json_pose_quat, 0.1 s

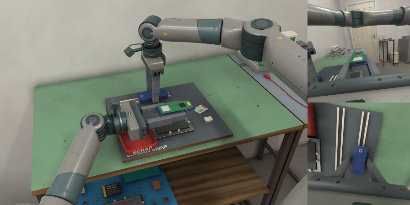R 776 -241 37, 0 0 -100, 93 -37 0, 64. L 569 -176 112, -37 -93 0, -93 37 0, 47. Base. Camera 61 319 671, 63 -50 -60, -63 -78 -1
{"right": {"position": [0.776, -0.241, 0.037], "rotation": [0.001, -0.828, -0.560, 0.001], "gripper": 0.064}, "left": {"position": [0.569, -0.176, 0.112], "rotation": [0.586, 0.397, -0.586, 0.396], "gripper": 0.047}, "base": [0.000, 0.000, 0.000]}

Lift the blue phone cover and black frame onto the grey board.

{"right": {"position": [0.776, -0.242, 0.044], "rotation": [0.000, -0.828, -0.560, 0.001]}, "left": {"gripper": 0.037}}
